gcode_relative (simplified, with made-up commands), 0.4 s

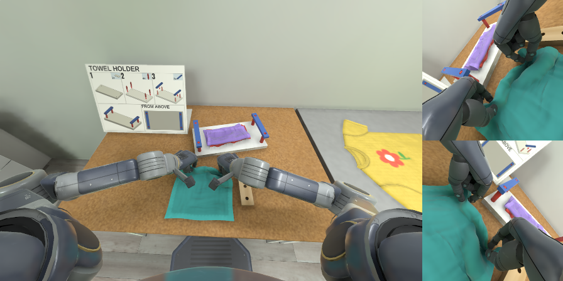R 365 -51 830, -1 0 -100, 91 41 -1, 0, tips 16 42 123, 17 56 125, 7 45 63, -10 43 56, -22 42 51. L 376 87 829, -1 0 -100, -85 53 1, 0, tips 16 -51 120, 15 -66 125, 6 -45 63, -10 -43 56, -22 -42 51. Base. Head 0 52. Camera 108 0 1375, 62 0 -79, 0 -100 0

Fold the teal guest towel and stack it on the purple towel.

T1 G91 G1 X-0.4 Y0.2 Z19.3 A0.0 B-0.2 C-0.1 S0.0
T2 G91 G1 X-0.1 Y-0.3 Z18.8 A-0.4 B-0.1 C0.0 S0.0
T2 M100 (thumb) -0.2 0.7 1.2
T2 M100 (index) -0.4 -1.0 0.6
